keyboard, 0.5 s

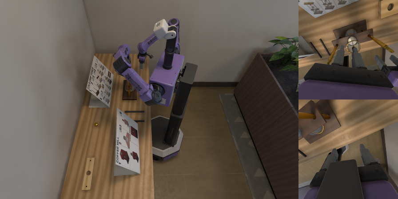R -22 1177 1303, 0 100 0, 25 0 97, 71. L -162 1090 1141, 0 100 0, 44 0 90, 27. Base. Camera 2109, 3 80 60, 100 -4 0

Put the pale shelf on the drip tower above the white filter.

L> a17 f16 s47 q7 z53
